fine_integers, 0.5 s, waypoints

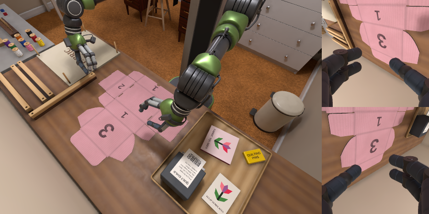R 627 -160 175, 27 70 -66, -26 71 66, 39, tips 0 -29 146, 12 27 147, -12 27 147. L 631 188 176, 25 -71 -65, 27 70 -66, 39, tips 0 29 145, 12 -27 146, -12 -27 147. Base. Camera 824 408 690, -41 -34 -84, -65 76 1
62710,-16016,17533,-1893,25647,10593,3920,0,-2888,14553,1152,2742,14662,-1151,2742,14662,63094,18805,17605,2250,25701,-10721,3888,0,2877,14521,1152,-2720,14650,-1151,-2721,14650,0,0,0

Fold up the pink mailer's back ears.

62670,-16083,7491,-1893,25645,10595,3909,0,-2924,14622,1151,2731,14694,-1151,2731,14694,63105,18807,7557,2251,25691,-10730,3953,0,2939,14516,1151,-2757,14658,-1151,-2757,14658,4,-5,-2
